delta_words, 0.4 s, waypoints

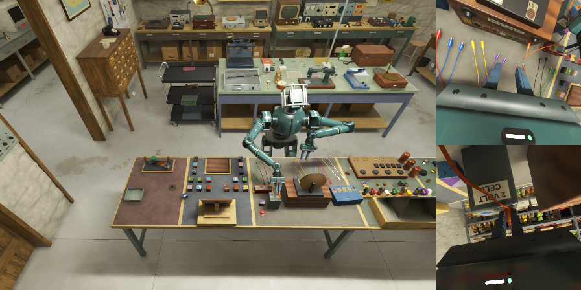R 448 1552 1016, 0 57 -82, 100 -1 -1, 11. L 695 1447 1282, -18 90 -40, -98 -20 -1, 31. Base. Camera 2500, -1 71 71, 100 2 0

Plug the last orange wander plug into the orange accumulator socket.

R up 2 away 1 tipaway 0 open 15 L away 1 B500500500
